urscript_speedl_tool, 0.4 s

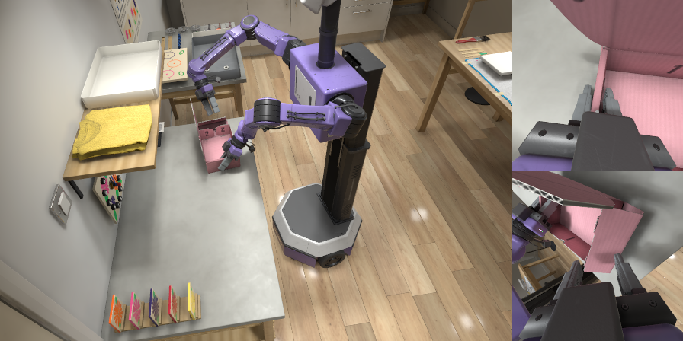R -269 1030 1323, 31 79 -53, -60 60 53, 57. L -221 1118 1044, -62 73 -30, -26 17 95, 23. Base. Camera 1150, -4 74 67, 100 6 0

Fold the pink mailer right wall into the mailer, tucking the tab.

speedl(in_tool([0.003, 0.086, 0.008, 0.36, 0.38, 0.78]), a=5) # right
rq_move(102) # right
speedl(in_tool([0.000, 0.000, 0.000, 0.00, 0.00, 0.00]), a=5) # left
rq_move(194) # left
set_base([0.000, 0.000, 0.000])
